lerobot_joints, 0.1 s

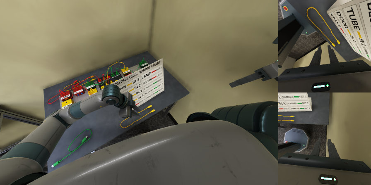R joints 106 127 -82 135 -83 97 4, 227 -582 1147, 25 2 -97, 8 -100 0, 28. L joints 44 16 -72 132 -120 94 172, 308 -82 948, -14 -40 -90, 95 -33 0, 28. Torso joints 814. Base. Head -19 58. Camera 117 -24 1525, 49 -17 -85, -33 -95 0
{"right_j1.pos": 106.1, "right_j2.pos": 126.6, "right_j3.pos": -82.0, "right_j4.pos": 134.9, "right_j5.pos": -83.2, "right_j6.pos": 97.2, "right_j7.pos": 4.0, "right_grip.pos": 22, "left_j1.pos": 44.3, "left_j2.pos": 15.9, "left_j3.pos": -72.2, "left_j4.pos": 132.4, "left_j5.pos": -120.2, "left_j6.pos": 93.8, "left_j7.pos": 172.4, "left_grip.pos": 22, "t1.pos": 814.5, "forward.pos": 0.0, "left.pos": 0.0, "turn_left.pos": 0.0, "pan.pos": -19.0, "tilt.pos": 58.4}

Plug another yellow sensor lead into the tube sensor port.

{"right_j1.pos": 106.1, "right_j2.pos": 126.6, "right_j3.pos": -82.2, "right_j4.pos": 134.8, "right_j5.pos": -83.3, "right_j6.pos": 97.0, "right_j7.pos": 3.9, "right_grip.pos": 22, "left_j1.pos": 34.8, "left_j2.pos": 5.1, "left_j3.pos": -66.7, "left_j4.pos": 126.0, "left_j5.pos": -132.8, "left_j6.pos": 102.7, "left_j7.pos": 174.7, "left_grip.pos": 22, "t1.pos": 815.4, "forward.pos": 0.0, "left.pos": 0.0, "turn_left.pos": 0.0, "pan.pos": -19.0, "tilt.pos": 58.4}
